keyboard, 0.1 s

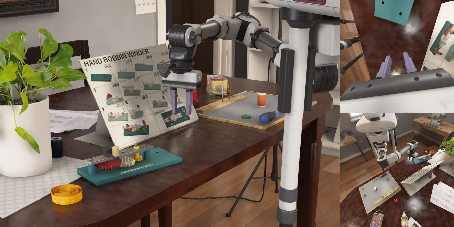R 29 459 1655, -1 100 1, -92 -1 40, 34. Base. Camera 583, 0 27 96, 100 1 0

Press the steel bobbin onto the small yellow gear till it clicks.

> d16 w17 e5
